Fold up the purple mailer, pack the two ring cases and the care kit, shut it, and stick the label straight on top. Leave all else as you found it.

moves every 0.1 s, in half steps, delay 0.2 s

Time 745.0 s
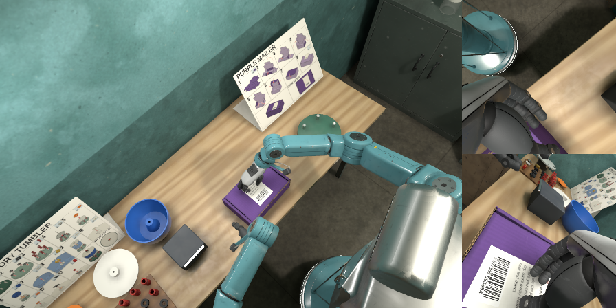C563 R488796361500600501413500452028t515525624i521568625m504568625e578757377 L476777314438556554457417537036t515478624i521428625m504428626e467742238

R529490474
R526506475
R516516483
R508524494
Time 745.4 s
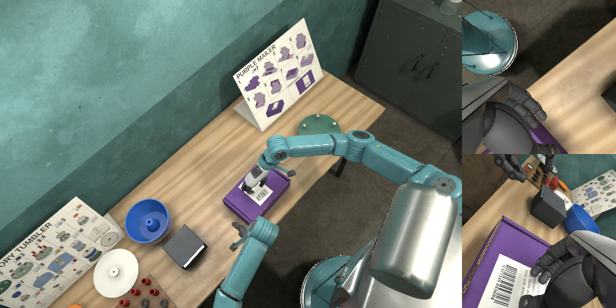C563 R493794356500600501412500452028t515525624i521568625m504568625e582758379 L476777315438556554457417537036t515478624i521428625m504428626e467742239

R502524498
R500516500
hold
Ri500501500
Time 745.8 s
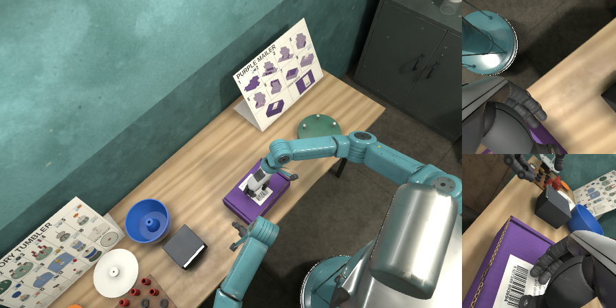C563 R493796356500600500412500452027t515525624i521567625m504567625e583760379 L476777314438556554457417537036t515478624i521428625m504428626e467742239

R502510502m500502501
R502498502t499501500e501492506
R504486499i500502501
R510480492i500501501
R518482484
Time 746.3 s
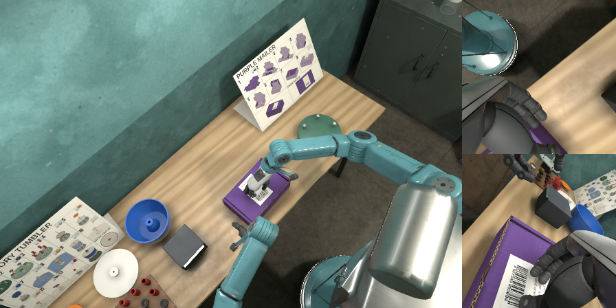C563 R493795356500600501412501452028t515526624i521569625m504569626e583759380 L476778315438556554457417537036t515478624i521428625m504428626e467742239

R524492477i500499500m500499500
R524504477t500499500
R516514485
R508520494
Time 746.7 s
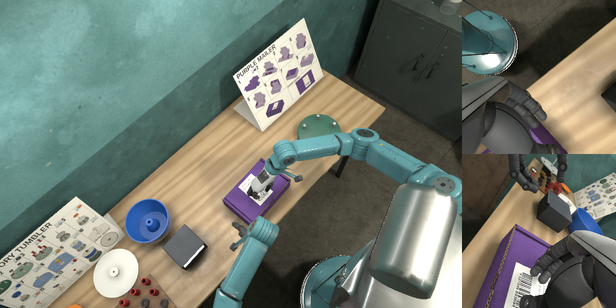C563 R498794351500600501412500452028t515525624i521569626m504568626e586759381 L476777315438556554457417537036t515478624i521428625m504428626e467742239

R502522498
R500520500
hold
R502512502m500501500
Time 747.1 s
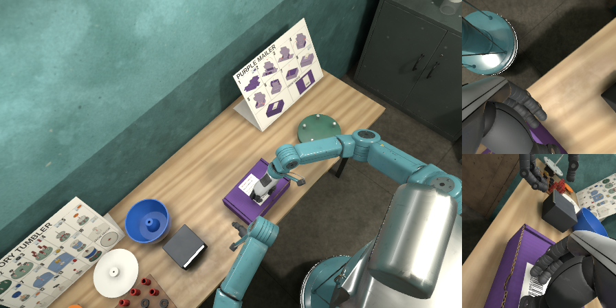C563 R499796351500600500413500452028t514525624i521568626m504567625e587761381 L476777314438556554457417537036t515478624i521428625m504428626e467742239

Ri500501500m500502500
R502512502t501500500
hold
Rt501500500
Rm500502501
L500500500
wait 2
R502494502
R502474502i500501500
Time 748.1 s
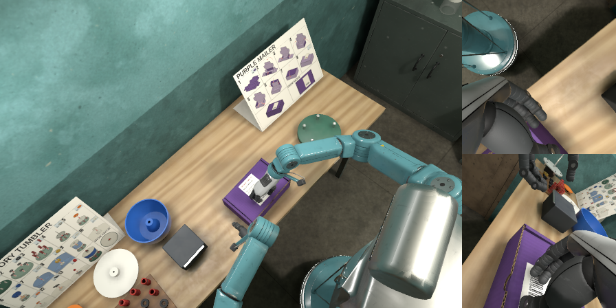C563 R499796351499600500413499451028t515525624i521568625m504568625e587761381 L476777314438556554457417537036t515478624i521428625m504428626e467742239

R503452503
R515442507500502502500m500499500
R537450525496506507500
R559460540493510511500
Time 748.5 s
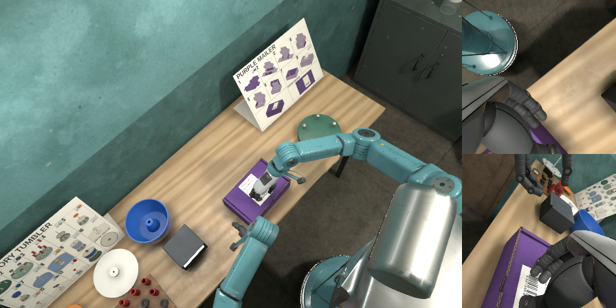C563 R500788351500600500412500452029t515525624i521569625m504570626e587758383 L476777314438556554457417537036t515478624i521428625m504428626e467742239

R573468549493512513500
R578470553493512515500t500499500m500501500
R582472554493514515500e615492528
R582472554493514515500i500501500
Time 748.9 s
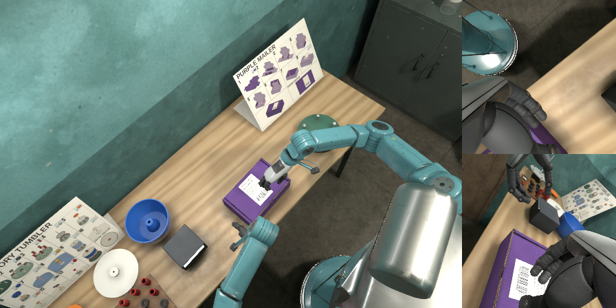C563 R514781361490599496409489460029t515525624i521569625m504569626e606758390 L476777314438556554457417537036t515478624i521428625m504428626e467742239

R577472550495512513500
R569476547495510511500
R555480537496508509500
R541486526496506507500
